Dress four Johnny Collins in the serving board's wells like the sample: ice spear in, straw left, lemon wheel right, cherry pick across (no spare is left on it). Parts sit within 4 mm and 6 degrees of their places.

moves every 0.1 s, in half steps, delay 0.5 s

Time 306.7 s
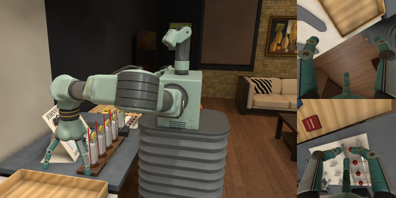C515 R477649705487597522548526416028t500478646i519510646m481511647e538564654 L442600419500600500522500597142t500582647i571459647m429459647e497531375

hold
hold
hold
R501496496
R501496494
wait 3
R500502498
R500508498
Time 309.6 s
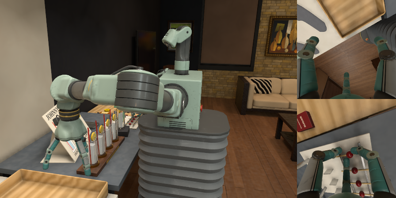C515 R477659704487597523548526416026t500478646i517510647m482510647e534569653 L442600419500600500522500597142t500582647i571459647m429459647e497531375

Ri497499500
Rm503500500
Ri496500500
Ri496501500
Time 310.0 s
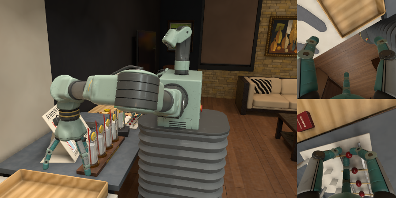C515 R477659704487597523548526416023t500478646i515508647m483509647e534569653 L442600419500600500522500597142t500582647i571459647m429459647e497531375

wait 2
R502490498
R501478494
R498456484
R494432467
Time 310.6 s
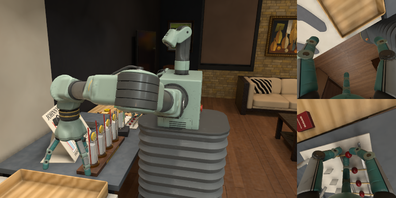C515 R477659704487597523548526416022t500478646i514508648m483509648e534569653 L442600419500600500522500597142t500582647i571459647m429459647e497531375

R487410444
R482396423e544454506 Le496500501
R478388406498500500500
R477386398
R475384394
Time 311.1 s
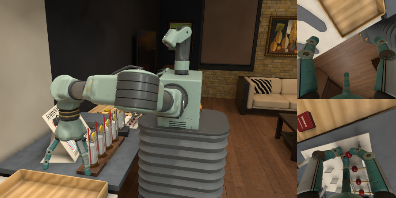C515 R477656703487597523548526416023t500478646i514509649m483509648e537566654 L442600419500600500522500597142t500582647i571459647m429459647e497531375

R475384394
R473382394
R475382394
R475384392
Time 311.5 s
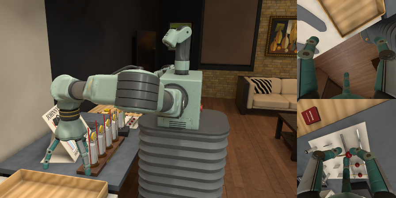C515 R474641693487597523548526416023t500478646i514509649m483509648e544560654 L442600419500600500522500597142t500582647i571459647m429459647e497531375

R473384392
R473386392
R472386390e455442490
R472394386e447434485
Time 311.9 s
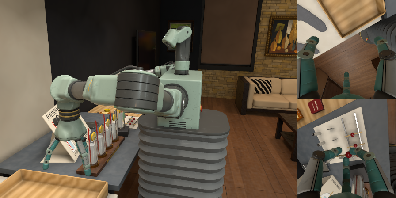C515 R469624677487597522548526416023t500478646i514509649m483509648e546556654 L442600419500600500522500597142t500582647i571459647m429459647e497531375

R471404379
R470426371
R469446363
R466470355
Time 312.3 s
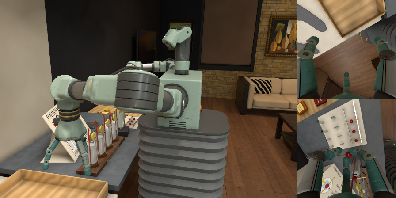C515 R465607661487597522548526416023t500478646i514509649m483509648e543550653 L442600419500600500522500597142t500582647i571459647m429459647e497531375

R465490350
R463506348
R463516348
R465522350
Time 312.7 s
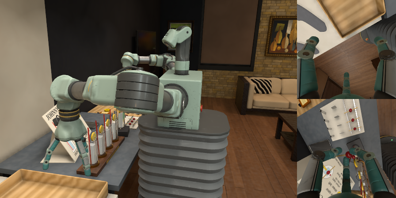C515 R460594643487597522548526416023t500478646i514509649m483509648e534541651 L442600419500600500522500597142t500582647i571459647m429459647e497531375

R466528355
R470538371e392498444
R475546394
R485548430
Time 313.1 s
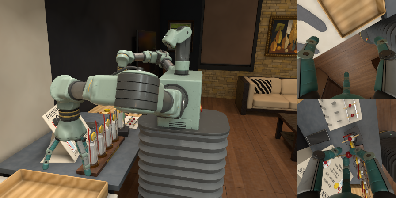C515 R454592621487597523548526416023t500478646i514509649m483509648e519536646 L442600419500600500522500597142t500582647i571459647m429459647e497531375

R493544459
R500530484
hold
hold
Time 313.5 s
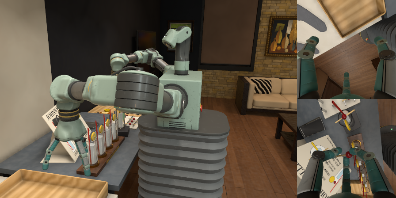C515 R449597600488597523548526416023t500478646i514509649m483509648e502535638 L442600418500600500522500597142t500582647i571459647m429459647e497531375

hold
hold
hold
hold
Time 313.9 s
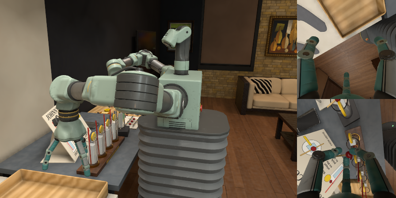C515 R447603593488597522548526416023t500478646i514509649m483509648e497537635 L442600418500600500522500597142t500582647i571459647m429459647e497531375

hold
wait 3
R503500504
hold
hold
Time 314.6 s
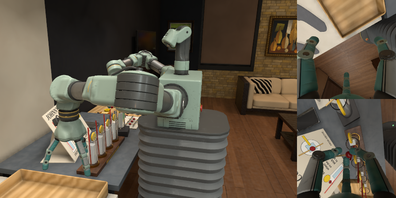C515 R447604593487597522548525416023t500478646i514509649m483509648e497538635 L442600419500600500522500597142t500582647i571459647m429459647e497531375

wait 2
R502502500
R500508500
R498524500
R496540501
R498556500
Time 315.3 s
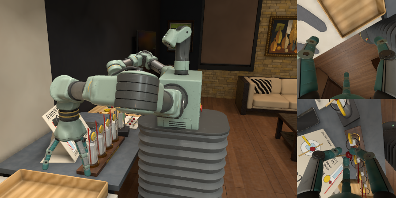C515 R447604593487597522548525416023t500478646i514509649m483509648e497538636 L442600419500600500522500597142t500582647i571459647m429459647e497531375

R500566500
R504566499
R506560499
R506550499
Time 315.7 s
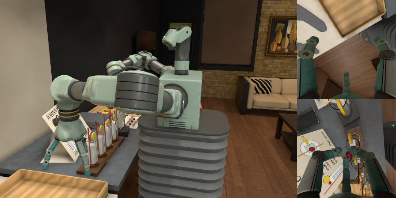C515 R447607593488597522548525416023t500478646i514509649m483509648e497540636 L442600418500600500522500597142t500582647i571459647m429459647e497531375

R506542499
R504532501
R502522500
hold
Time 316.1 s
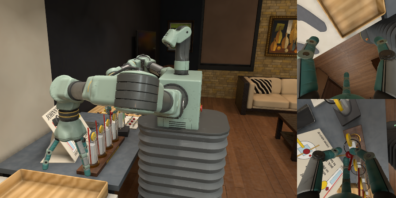C515 R446616593488597522548525416023t500478646i514509649m483509648e495546636 L442600419500600500522500597142t500582647i571459647m429459647e497531375

hold
hold
hold
Ri497497498m502500499
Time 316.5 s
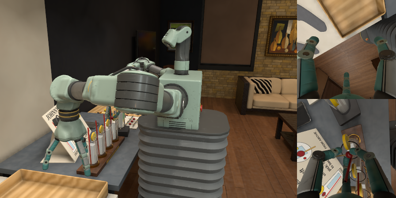C515 R447622593487597522548525416023t500478646i514509649m483509648e494549636 L442600418500600500522500597142t500582647i571459647m429459647e497531375

Ri499499500m501500500
Rt500499500i501501500m499500500
Rt500497500i502503500m498501500
R504490502t500496500i503503500m497502500
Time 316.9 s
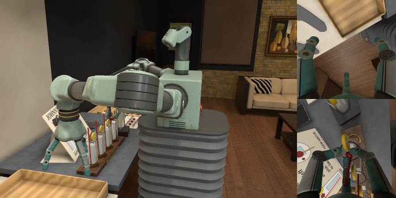C515 R447623593487597522548525416023t500478646i514509649m483509648e494550636 L442600418500600500522500597142t500582647i571459647m429459647e497531375

R504478502t500499500i503502500m497502500
R504458501t500502500i505502499m498502499
R502436500i503501499
R504412501i502500499m501500499
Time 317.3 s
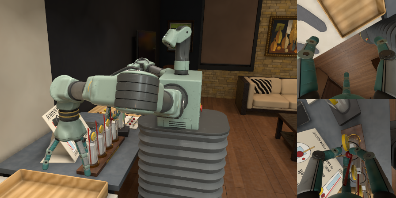C515 R447623593487597522548525416025t500477647i515509649m482509648e494550636 L442600418500600500522500597142t500582647i571459647m429459647e497531375

R503392506i500500499m501500499
R509386523
R516392548
R526414584
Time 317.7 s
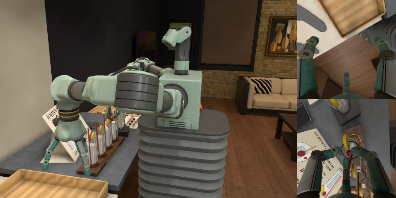C515 R447619593487597522548525416030t500477646i519512648m480511648e494547636 L442600419500600500522500597142t500582647i571459647m429459647e497531375

R536438615
R543458639e614494555
R546470649
R545478653
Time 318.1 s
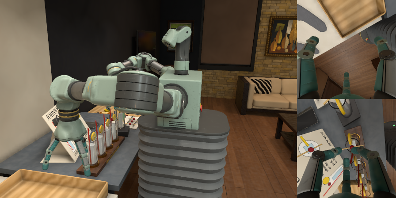C515 R447603595487597522548525416029t500478646i519511647m481511647e499538637 L442600418500600500522500597142t500582647i571459647m429459647e497531375

R545484655
R545494653
R545506651
R544526647
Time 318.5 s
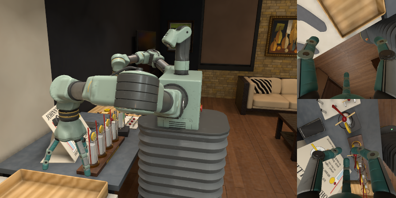C515 R452595613487597522548525416029t500478646i519511647m481511647e515536644 L442600419500600500522500597142t500582647i571459647m429459647e497531375

R541548638
R538574628
R536596615
R533612605
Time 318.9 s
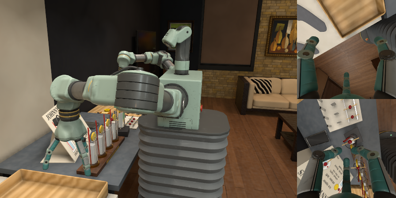C515 R459594636487597521548525416029t500478646i519511647m481511647e531541650 L442600419500600500522500597142t500582647i571459647m429459647e497531375

R532620599
R530624597
R530624595502502502500e514532502
R530624595
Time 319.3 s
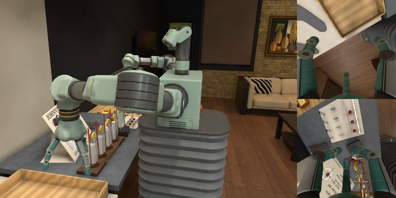C515 R464603656487597521548525416029t500478646i519511647m481511647e541549653 L442600419500600500522500597142t500582647i571459647m429459647e497531375

R530624595
R529620590502500502500
R527614586
R523592570
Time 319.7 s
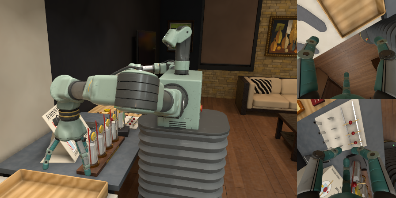C515 R468621670488597521548525416029t500478646i519511647m481511647e546556654 L442600419500600500522500597142t500582647i571459647m429459647e497531375

R518568553
R510540530
hold
R503506504
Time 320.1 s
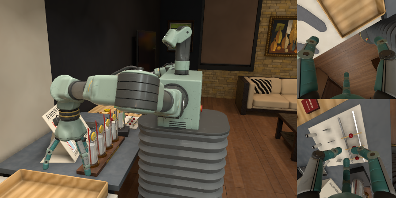C515 R472640684487597522548525416029t500478646i519511647m481511647e545560654 L442600419500600500522500597142t500582647i571459647m429459647e497531375

hold
hold
hold
hold
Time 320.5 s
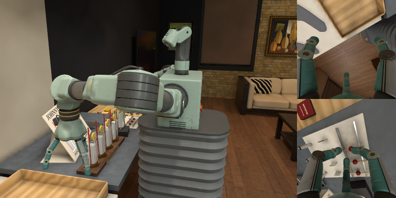C515 R474649691487597522547526416029t500478646i519511647m481511647e542563654 L442600419500600500522500597142t500582647i571459647m429459647e497531375

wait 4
R501496496
R501496494
hold
hold
R502496498
hold
hold
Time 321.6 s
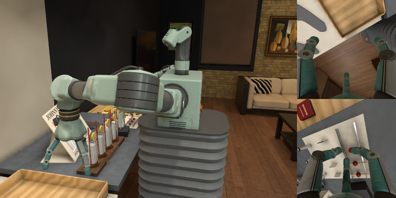C515 R474649691487597522547526416029t500478646i519511647m481511647e542563654 L442600419500600500522500597142t500582647i571459647m429459647e497531375

R502502500
R500508500
R500520500
R500530498500500498500
R500538498
R500542498
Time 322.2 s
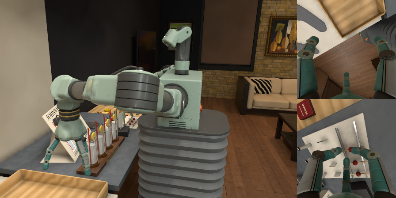C515 R474649691487597522547526416029t500478646i519511647m481511647e542563654 L442600419500600500522500597142t500582647i571459647m429459647e497531375

R502536500
R502526498
R502514500
hold
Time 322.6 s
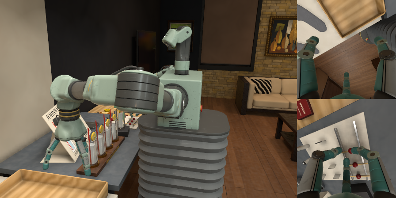C515 R474653691487597522548526416029t500478646i519511647m481511647e540564654 L442600419500600500522500597142t500582647i571459647m429459647e497531375

hold
R500498498
hold
hold
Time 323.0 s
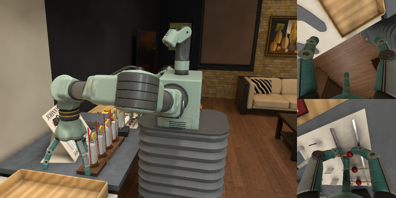C515 R474659691488597522548525416029t500478646i519511647m481511647e538566654 L442600419500600500522500597142t500582647i571459647m429459647e497531375

hold
Ri498498500m503499500
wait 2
Ri497499500m502498500
Ri497499500m502498500
Rm502498500
Ri497499500m503499500
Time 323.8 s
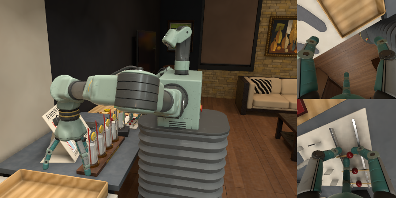C515 R474659691488597522548526416027t500478646i519511647m482511647e537566654 L442600419500600500522500597142t500582647i571459647m429459647e497531375

hold
Ri497499500m503500500
Ri497499500m503500500
Rm504501500
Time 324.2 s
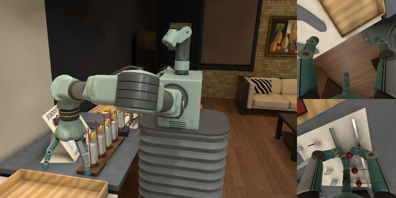C515 R474659691488597522548526416024t500478646i516509647m484509647e537566654 L442600419500600500522500597142t500582647i571459647m429459647e497531375

Ri497500500m504501500
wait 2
R502490498
R502478496
R500452486
R496426471
R488400450
R485384432
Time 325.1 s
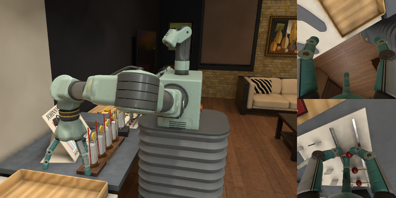C515 R474659691488597522548526416023t500478647i516509648m485509648e537566654 L442600419500600500522500597142t500582647i571459647m429459647e497531375

R482372419
R481368413
R479366411
R479366409
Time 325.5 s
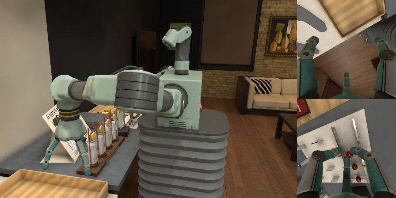C515 R473652689488597522548526416023t500478647i516509649m485510649e541563654 L442600419500600500522500597142t500582647i571459647m429459647e497531375

R479366409500500500500
R477366408
R478368404
R476374400
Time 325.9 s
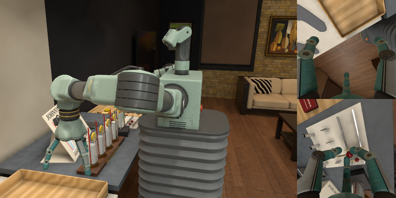C515 R470634677487597523548526416023t500478647i516509649m485510649e546559654 L442600419500600500522500597142t500582647i571459647m429459647e497531375

R475382392e451440490
R472396384e440434484
R470418371
R467440361
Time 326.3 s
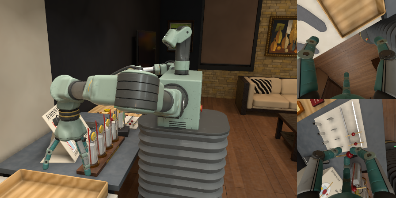C515 R467615664487596523548526416023t500478647i516509649m485510649e545554654 L442600419500600500522500597142t500582647i571459647m429459647e497531375

R466466355
R465484348
R463500346
R463508344
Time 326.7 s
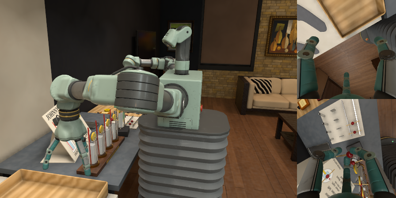C515 R463597648487596523548526416023t500478647i516509649m485510649e537545652 L442600419500600500522500597142t500582647i571459647m429459647e497531375

R463512344
R463516344e373482435
R463516344e372484425
R463516344
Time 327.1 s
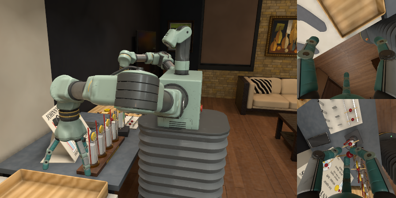C515 R457592627487596523547527416023t500478647i516509649m485510649e523539648 L442600419500600500522500597142t500582647i571459647m429459647e497531375

R463516346
R465520350
R470530367
R476540390
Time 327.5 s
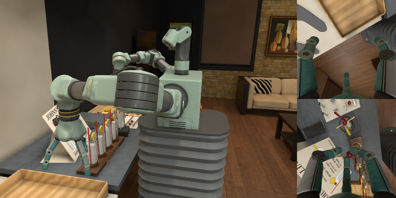C515 R451594603487596523548526416023t500478647i516509649m485510649e505536639 L442600419500600500522500597142t500582647i571459647m429459647e497531375

R485544428
R493542459
R500528484
R503516494
